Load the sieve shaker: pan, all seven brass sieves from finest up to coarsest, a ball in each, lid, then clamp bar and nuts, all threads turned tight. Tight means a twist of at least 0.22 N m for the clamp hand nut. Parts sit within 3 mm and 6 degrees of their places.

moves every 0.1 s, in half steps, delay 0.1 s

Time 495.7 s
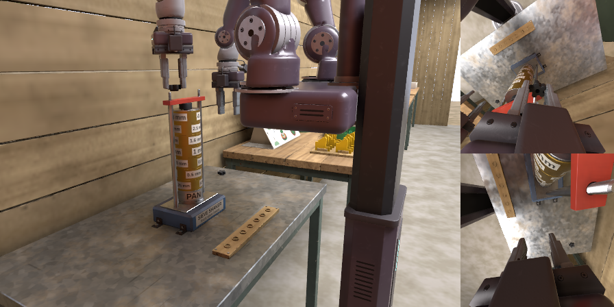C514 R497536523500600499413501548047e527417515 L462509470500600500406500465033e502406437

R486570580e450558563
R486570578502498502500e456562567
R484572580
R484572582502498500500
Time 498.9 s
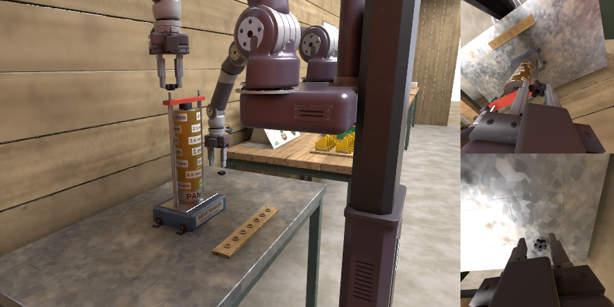C514 R484598592500600500410500543047e512484563 L459509476500600500407500464033e500408440

R500500500 L493502527
hold
L500500502
hold
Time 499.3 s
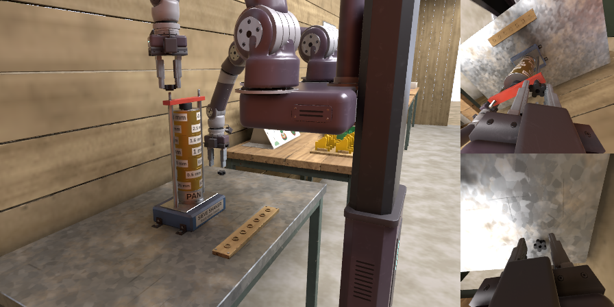C514 R484598592500600500410500543047e512485563 L458509481500600500407500464033e497409444

hold
L502502500
L504506500
L504510498
L502514498
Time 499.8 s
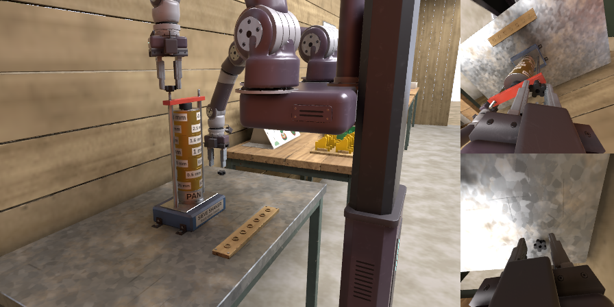C514 R484598592500600500410500543047e512485563 L458510481500600500407500464033e497409444

hold
hold
hold
L502504498
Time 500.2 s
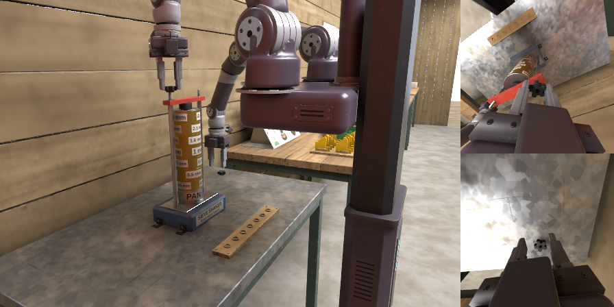C514 R484598592500600500410500543047e512485563 L458510481499600500407500464033e497409444

L502496498
L500496498
L500498498
L500506498
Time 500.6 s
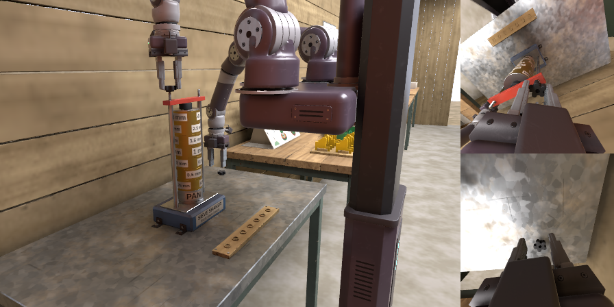C514 R484598592500600500410500543047e512485563 L458510481500600500407500464033e497409444

L500510498
L502508498
hold
L502500498
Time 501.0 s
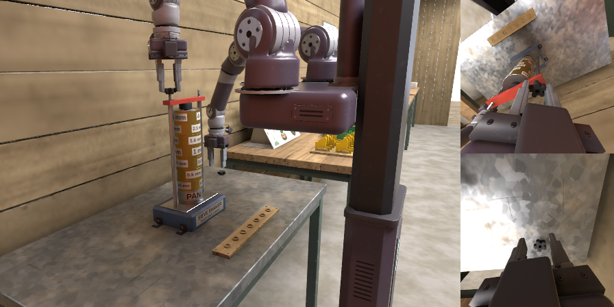C514 R484598592500600500410500543047e512485563 L458512481500600500407500464033e496410445

hold
R502500502
R510512517 L502510498
R520526534500502500500 L502518498
R522538540 L502518498
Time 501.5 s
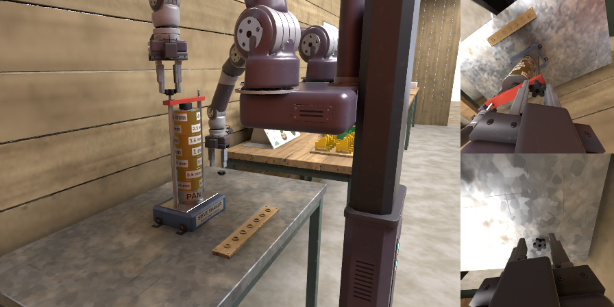C514 R485600595500600500410500543047e513486563 L458513481500600500407500464033e496410445

R518544536 L502512498498508500500
R512540521 L502506498500546500500
R505528508 L502506498500588500500
R500516500 L502506498500610500500
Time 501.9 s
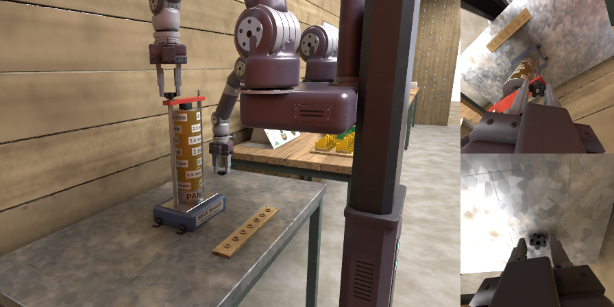C514 R488608601500600499410500544047e517498566 L458515481500600500401500485033e495411446

R500508500502500500476 L502506498500616498500
R500504500 L502506500500616498500
L504506500500616500500
L504506500500616498500
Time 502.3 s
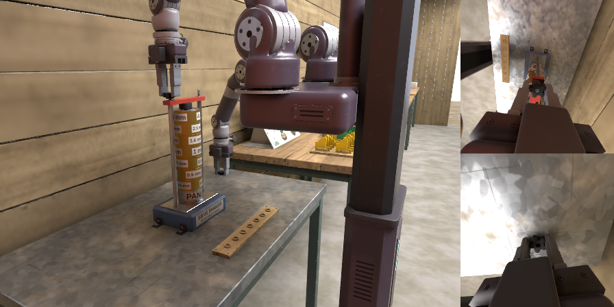C514 R488610601500600500410500544033e517501565 L458515481500600500422500562033e495411446

L504506500500616498500
L504504500500614498500
R502494500 L506504499500614498500
R502464500 L506504499500616498500
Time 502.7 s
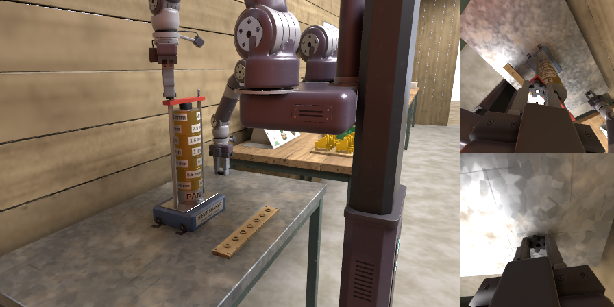C514 R488610601500600500410500544033e517501565 L457515481499600500492500600033e495411446

R502430496 L506504499500616498500
R506406479498490500500 L506504499500616498500
R510400459498480500500 L508504497500616498500
R512404438498470500500 L508504497500616498500
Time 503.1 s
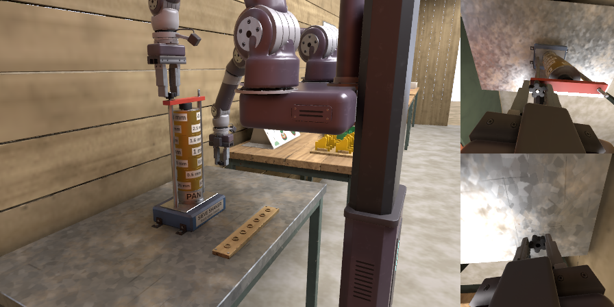C514 R489596599499600501408499540033e516486566 L457515481499600501568500573033e495411446

R516414424498464498500 L508504497498616498500
R518420416498460498500 L508504497498616498500
R518420416498460498500 L508504495498616498500
R518420416498460500500 L508504495498616498500
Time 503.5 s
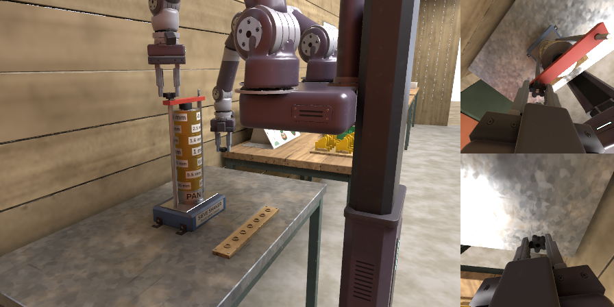C514 R491578583499600501401499515033e515462560 L457515482499600501600501499033e495411446

R518420416498460500500 L508504495498616498500
R518420416498460498500 L506504495500616498500
R518420416498460498500 L505504493498616498500
R518422416498460498500 L505504493498614498500
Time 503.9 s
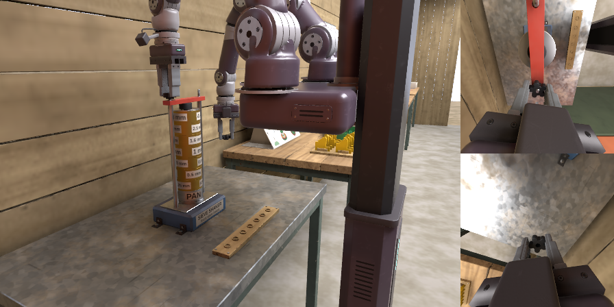C514 R495562567499600501401499487033e517443549 L457515482500600501567501426033e495411446

R516422416498460498500 L505504493498616498500
R516422416498460498500 L503504494498616498500
R516422418498460500500 L503504494498608498500
R514422418498460500500 L503504494498570500500
